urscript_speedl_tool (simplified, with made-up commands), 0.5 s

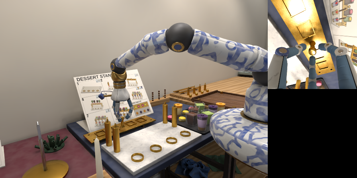R -74 327 841, 0 100 0, 27 0 96, 36, tips 0 -26 147, 23 13 147, -22 13 147. Base. Camera 399, -1 22 98, 100 4 0

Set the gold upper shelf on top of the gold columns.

speedl(in_tool([0.000, 0.000, 0.000, 0.00, 0.00, -0.01]), a=5)
rq_move(215)
set_thumb([0.000, 0.016, 0.000])
set_index([-0.011, -0.005, 0.001])
set_middle([0.012, -0.008, 0.000])
set_base([0.000, 0.000, 0.000])
